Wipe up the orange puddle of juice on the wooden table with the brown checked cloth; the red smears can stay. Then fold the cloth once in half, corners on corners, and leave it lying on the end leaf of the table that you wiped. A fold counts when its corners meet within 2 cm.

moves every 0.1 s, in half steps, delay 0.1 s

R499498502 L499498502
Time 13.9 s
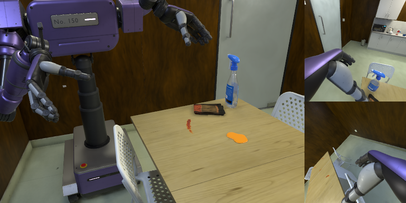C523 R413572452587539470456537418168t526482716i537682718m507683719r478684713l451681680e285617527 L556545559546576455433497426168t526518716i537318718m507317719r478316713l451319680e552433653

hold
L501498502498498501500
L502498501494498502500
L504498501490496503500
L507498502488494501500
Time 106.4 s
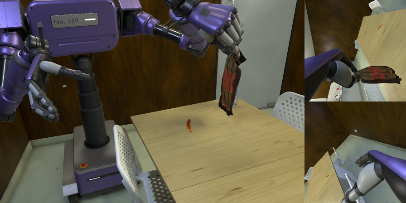C523 R413572452587539470456537418168t526481716i537682718m507683719r478684713l451681680e286617527 L579549482564576509469514594000t527432716i528404718m512421609r483424598l461427588e564558602

hold
hold
hold
hold
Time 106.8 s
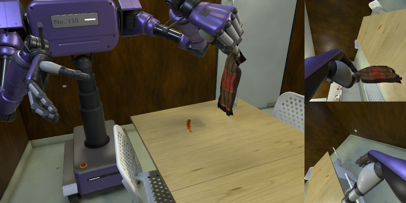C523 R413572452587539470456537418168t526481716i537682718m507683719r478684713l451681680e286617527 L579549482564576509469514594000t527432716i528404718m512421609r483424598l461427588e564558602

hold
hold
hold
hold
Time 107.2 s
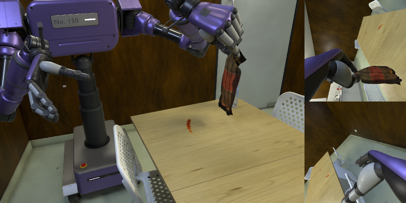C523 R413572452587539470456537418168t526481716i537682718m507683719r478684713l451681680e286617527 L579549482564576509470514594000t527432716i528404718m512421609r483424598l461427588e564558602

hold
hold
hold
L489532499501500498500
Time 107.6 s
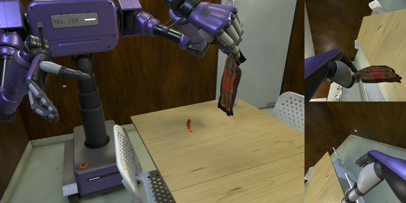C523 R413572452587539470456537418168t526481716i537682718m507683719r478684713l451681680e286617527 L579549482564576509469514594000t527432716i528404718m512421609r483424598l461427588e564558602

L478566496
L466584491
L458576489e476538488
L444562486499500498500
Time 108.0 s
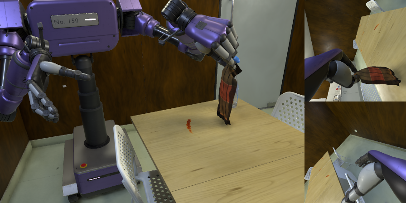C523 R414572452587539470456537418168t526481716i537682718m507683719r478684713l451681680e286618527 L574563481565575510469514594000t527432716i528404718m512421609r483424598l461427588e562564604

L438556484
L437556482502500499500
L437558482
L439558483504502499500
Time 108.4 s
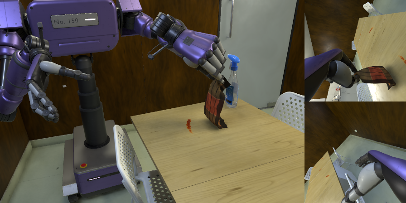C523 R413572452587539470455537418168t526481716i537682718m507683719r478684713l451681680e286617527 L561576477566575510469514594000t527432716i528404718m512421609r483424598l461427588e556571600

L441558483504506501500
L442562485506508500500e469526477
L444564484506508500500
L441562483504508501500
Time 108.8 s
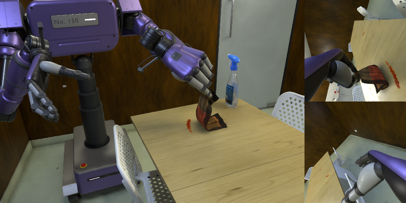C523 R413572452587539470455537418168t526481716i537682718m507683719r478684713l451681680e286617527 L549589473567574511472511596000t527432716i528404718m512421609r483424598l461427588e550577596

L441560483504508501500
L439558483506508498500
L438556484506506498500
L433554483504504501500
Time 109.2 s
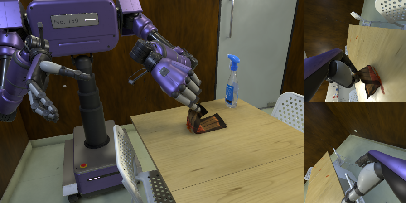C523 R413572452587539470455537419168t526481716i537682718m507683719r478684713l451681680e286617527 L536603468568572511477507597000t527432716i528404718m512421609r483424598l461427588e543583592

L433550481504504501500e451520466
L432546479504504499500e451516464
L434542479e449516464
L439536483502502499500
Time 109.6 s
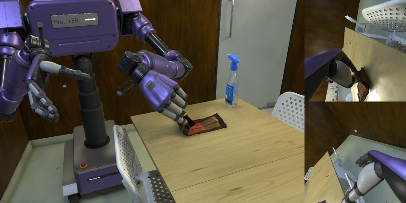C523 R413572452587539470455537419168t526481716i537682718m507683719r478684713l451681680e286617527 L520615463569571514478503598000t527432716i528404718m512421609r483424598l461427588e531588583

L453528488502504499500
L471512493
hold
L501496502
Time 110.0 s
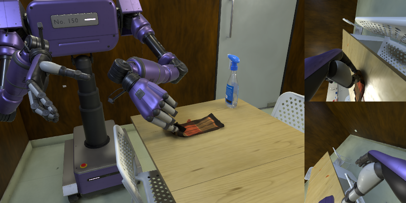C523 R413572452587539470455537418168t526481716i537682718m507683719r478684713l451681680e286617527 L513619461570570514479502598000t527432716i528404718m512421609r483424598l461427588e525590580

hold
hold
hold
L501498502
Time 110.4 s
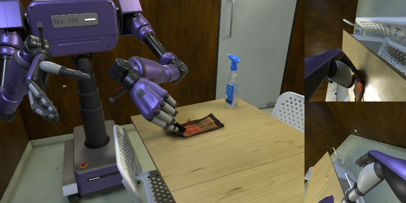C523 R413572452587539470456537418168t526481716i537682718m507683719r478684713l451681680e286617527 L514619461569571513480502598000t527432716i528404718m512421609r483424598l461427588e526590581

hold
L501498502
hold
hold
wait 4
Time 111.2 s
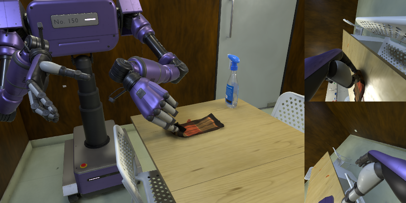C523 R413572452587539470456537418168t526481716i537682718m507683719r478684713l451681680e286617527 L514619461569571513480502598000t527432716i528404718m512421609r483424598l461427588e526590581

hold
hold
hold
hold
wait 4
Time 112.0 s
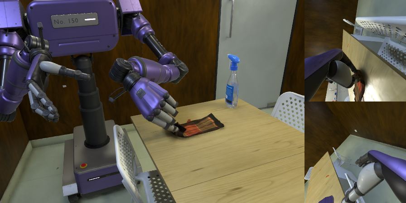C523 R413572452587539470456537418168t526481716i537682718m507683719r478684713l451681680e286617527 L514619461569571513480502598000t527432716i528404718m512421609r483424598l461427588e526590581

hold
Lt501495498i501505498m499500503r499501502l501501502
Lt500505500i499495500m499500507r500501503l502503506
Lt499514501i498486501m499500511r500506511l501502509
Lt499516502i498484502m500502515r500503509l501503508
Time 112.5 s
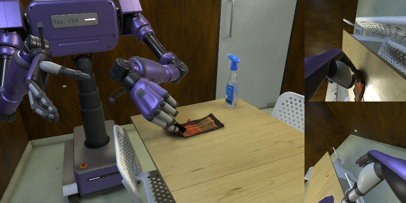C523 R413572452587539470456537418168t526481716i537682718m507683719r478684713l451681680e286617527 L514619461569571513480502598000t527434716i528401718m511422614r482426601l462429592e526590581

Lm500502512
Lm500502507r500500504l500500503
Li499499500m500500503r500500504l501500503
Lm500500502l501500503
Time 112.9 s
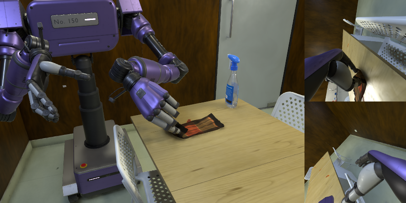C523 R413572452587539470456537418168t526481716i537682718m507683719r478684713l451681680e286617527 L514619461569571513480502598016t526448718i527387720m511424628r483429610l462430600e526590581

Lr500500504l501500503
Ll501501502
Lr500500503l501501502
hold
Lr500500501
hold
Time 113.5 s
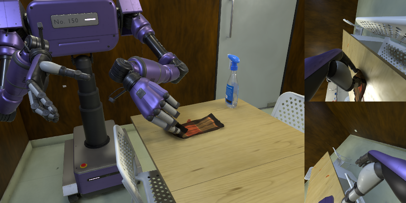C523 R413572452587539470456537418168t526481716i537682718m507683719r478684713l451681680e286617527 L514619461569571513480502598017t526449718i526387720m511424630r483429616l463432604e526590581

hold
L494476500
L485448498
L491426498499498502500
L507426504499498504500e504470476
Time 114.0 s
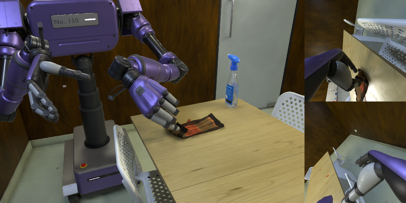C523 R414572452587539470456537418168t526481716i537682718m507683719r478684713l451681680e286617527 L513615461570571513480502598017t526449718i526387720m511424630r483430616l463432604e526589579

L530434511500500506500
L548444518500500508500
L540464516i500501500m499500500
L519484507
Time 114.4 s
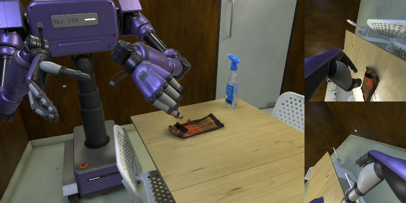C523 R413572452587539471456537418168t526481716i537682718m507683719r478684713l451681680e286617528 L518601462567574512480502598017t526449718i526387720m511424630r483430616l463432604e531583579

Li501500500
Lm499500500
L499496502499498498500
L499496502m499500500
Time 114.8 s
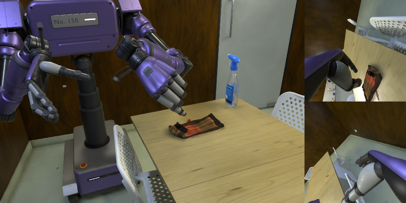C523 R413572452587539470456537418168t526481716i537682718m507683719r478684713l451681680e286617528 L520599463566575512480502598017t526449718i528387720m510424630r483430616l463432604e532583580

L509502504499500502500i501500500m499500500
L543514515499504511500
L575528525497508519500m498500500
L584544527495508526500i501500500e557518586
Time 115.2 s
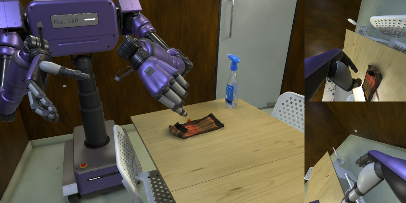C523 R413572452587539470456537418168t526481716i537682718m507683719r478684713l451681680e286617527 L523600464564576512480502598017t526449718i529388720m509424630r483430616l463432604e535583583

L566556521494508524500m498500500e545520581
L534560511494504516500i501499500e519524555
L510560506496502509500i501499500
L497550503i501499500m499500500
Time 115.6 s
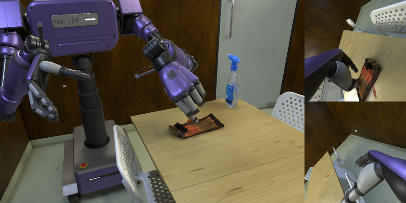C523 R413572453587539471456537418168t526481716i537682718m507683719r478684713l451681680e286617528 L536612467550586506486501599016t526449718i531388720m508424630r483430616l463432604e545587600

L487536499498500499500i501499500
L474518495i501499500m498500500
L462506492
L458498489i499499500m499500500
